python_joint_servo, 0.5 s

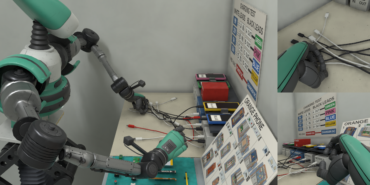R joints 83 62 -108 96 -133 -39 -116, 534 -112 124, 14 90 -41, 70 20 69, 6, tips 17 31 106, 18 62 108, 6 43 74, -10 40 66, -21 39 60. L joints 101 83 -129 133 -158 78 -29, 405 355 -4, 35 -13 -93, -29 -96 3, 0, tips 18 -46 105, 19 -59 106, 6 -44 70, -10 -40 62, -21 -40 56. Torso joints 229. Base. Camera 503 -1185 714, -8 93 -36, 100 8 -2
right.servo_j([1.444, 1.078, -1.881, 1.670, -2.319, -0.687, -2.033])
right.gripper.move(0.006)
right.move_thumb(0.017, 0.031, 0.106)
right.move_index(0.018, 0.062, 0.108)
right.move_middle(0.006, 0.043, 0.074)
right.move_ring(-0.010, 0.040, 0.066)
right.move_little(-0.021, 0.039, 0.060)
left.servo_j([1.755, 1.451, -2.250, 2.317, -2.749, 1.356, -0.508])
left.gripper.move(0.000)
left.move_thumb(0.018, -0.046, 0.105)
left.move_index(0.019, -0.059, 0.106)
left.move_middle(0.006, -0.044, 0.070)
left.move_ring(-0.010, -0.040, 0.062)
left.move_little(-0.021, -0.040, 0.056)
torso.move(0.229)
base.move(0.000, 0.000, 0.000)

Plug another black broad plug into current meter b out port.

right.servo_j([1.445, 1.080, -1.880, 1.673, -2.318, -0.686, -2.034])
right.gripper.move(0.007)
right.move_middle(0.006, 0.043, 0.075)
left.servo_j([1.751, 1.464, -2.236, 2.349, -2.700, 1.428, -0.445])
left.move_thumb(0.019, -0.051, 0.101)
left.move_index(0.020, -0.053, 0.104)
left.move_middle(0.006, -0.044, 0.064)
left.move_ring(-0.009, -0.041, 0.057)
left.move_little(-0.021, -0.041, 0.053)
